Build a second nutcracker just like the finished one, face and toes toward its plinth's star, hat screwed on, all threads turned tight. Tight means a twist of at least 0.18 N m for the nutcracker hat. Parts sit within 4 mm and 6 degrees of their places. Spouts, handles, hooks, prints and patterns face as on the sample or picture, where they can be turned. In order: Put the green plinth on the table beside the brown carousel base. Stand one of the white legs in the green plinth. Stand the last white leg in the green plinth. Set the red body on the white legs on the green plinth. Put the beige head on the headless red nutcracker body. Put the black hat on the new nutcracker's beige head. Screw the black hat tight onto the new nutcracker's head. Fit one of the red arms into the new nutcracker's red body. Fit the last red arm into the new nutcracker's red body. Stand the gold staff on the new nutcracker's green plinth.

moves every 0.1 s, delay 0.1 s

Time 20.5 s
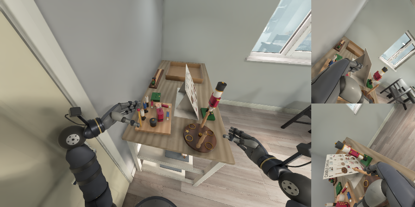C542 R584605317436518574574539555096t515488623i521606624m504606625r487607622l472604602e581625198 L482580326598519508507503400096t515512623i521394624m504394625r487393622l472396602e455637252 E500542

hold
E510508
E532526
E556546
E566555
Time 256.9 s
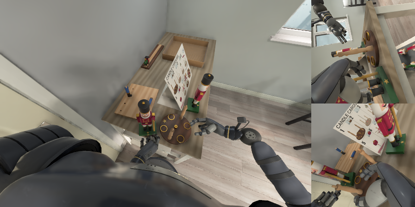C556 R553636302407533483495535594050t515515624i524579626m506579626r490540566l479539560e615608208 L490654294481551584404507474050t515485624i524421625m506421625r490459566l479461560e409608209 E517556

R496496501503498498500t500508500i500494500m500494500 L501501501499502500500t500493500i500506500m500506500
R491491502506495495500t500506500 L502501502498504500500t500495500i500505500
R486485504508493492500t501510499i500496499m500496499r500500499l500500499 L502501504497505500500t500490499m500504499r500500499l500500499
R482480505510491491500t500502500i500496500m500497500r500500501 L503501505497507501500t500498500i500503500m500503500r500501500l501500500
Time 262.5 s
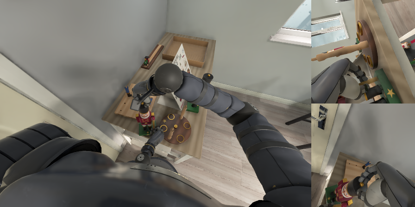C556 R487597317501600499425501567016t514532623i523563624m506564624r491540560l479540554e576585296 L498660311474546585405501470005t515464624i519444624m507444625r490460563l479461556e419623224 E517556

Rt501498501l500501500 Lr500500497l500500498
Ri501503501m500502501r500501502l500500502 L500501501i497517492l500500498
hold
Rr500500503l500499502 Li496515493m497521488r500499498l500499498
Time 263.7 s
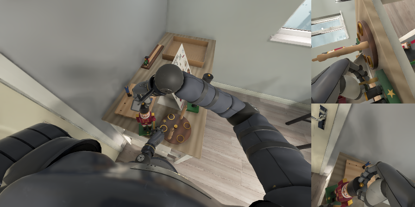C556 R487597316501600500425501567017t514531623i523562624m506564624r490541564l479540558e577585296 L498660310474546585405501470006t515465624i526446624m507443626r491459557l478459552e419623224 E517556

R500506501r500500501 Lt500503499i500496500m500497499
R500504501500500500500t501497501i500504501m500503501 L500501500t500506499i501492500m500492499r500500502l501500501
R500503501 L501499497t500506500i499492501r500500504l500500503
L503497492t500504501i498494501m499496500r500501504l500501503
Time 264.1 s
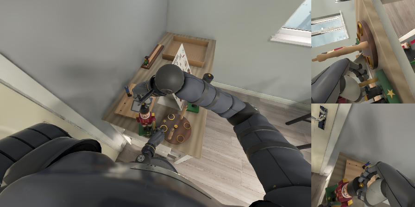C556 R487597316500600500425501567018t514530623i523563624m506564625r490541565l479540558e577585295 L498660309474546585405501470017t515470623i527439624m507437625r491459559l478460553e420622223 E517556

L503497491r500502503
L502499494r500501503l501502503
Li499499500
Rt500498501i500503501m500502501r500499501l500500502
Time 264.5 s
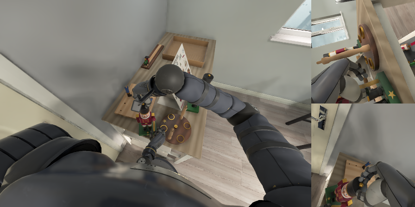C556 R487597316500600500425500567021t515529624i523564625m506565625r490541565l479540558e577585295 L500659307474546585405501470022t515472624i525435625m506434625r491461563l478461556e420622221 E517556

Ri501503501 Lr500500502l500500501
Ri501504501m501503501 Ll500499501
Ri501504501 Lr500499501
R501504499i501504501m501503501 Lr499499501l500499501
R502504498i500504501
R502502499i500504501 Ll500500501
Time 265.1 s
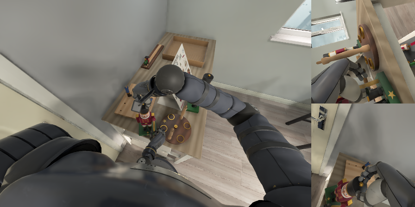C556 R487597316500600500425500567024t515527625i524566625m507567625r490540566l479540560e577585295 L500659306474546585405501470023t515472625i524435625m506434625r490460565l479461559e420622221 E517556

R501501500i500504501m500502501
R501498500
R500494500
R501487500500500501500i500499500m500499500 L501497495
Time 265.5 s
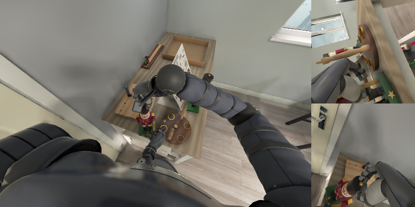C556 R488596315500600500425500567027t515527625i524568626m507568626r490540566l479540560e577585295 L500659306474546585405501470023t515472625i524435625m506434625r490460566l478461559e420622221 E517556

R503481499500500504500t500497499i500500499m500501499 L502495488500500501500
R508479498500500509500t500489499i500508499m500509499 L497493481501502502500
R513479497500500513500t500488500i500510500m500511500 L489492478502505502500t500503500i500497500m500497500
R514481495502500513500i500508500 L483493480501503501500t500511500i500488500m500488500
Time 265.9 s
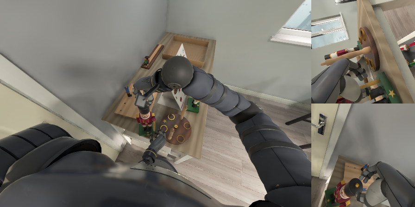C556 R489589315494600500426495567033t515523624i524571625m507571625r490540566l479540560e580583295 L499657302474545585404500471023t515472625i524435625m506434625r490460566l478461560e419619218 E517556

R513484494504500511500 L480493485500498499500t500513500i500487500m500487500
R512487494505500505500 L483494490499496499500
R510490494504501499500 L488496493499497499500
R506494496503501497500 L494498497
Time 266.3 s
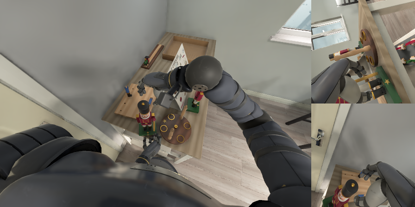C556 R494582313479598504427481566049t515515625i524579625m507579626r490540566l479540560e587587290 L492655295475545586404500472045t515483625i524423625m506423625r490460566l478461560e410613214 E517556

hold
hold
L500500500
hold
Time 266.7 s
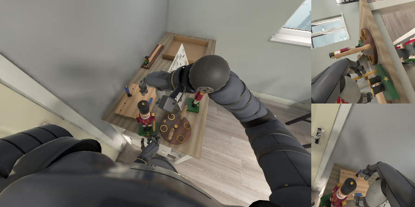C556 R496580312481598508427481566050t515514625i524579625m507579626r490540566l479540560e588585291 L490654294474546585405500470050t515486625i524421625m506421625r490460566l478461560e409611214 E517556

hold
hold
hold
hold
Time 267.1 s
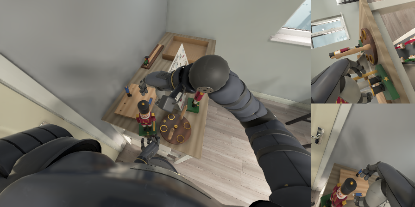C556 R496580312481598508427481566050t515514625i524579625m507579626r490540566l479540560e588585291 L490654294474546585405500470050t515486625i524421625m506421625r490460566l478461560e409611214 E517556

hold
hold
hold
hold
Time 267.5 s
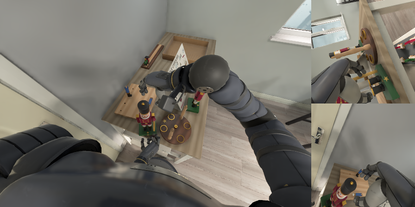C556 R496580312481598508427481566050t515514625i524579625m507579626r490540566l479540560e588585291 L490654294474546585405500470050t515486625i524421625m506421625r490460566l478461560e409611214 E517556

done
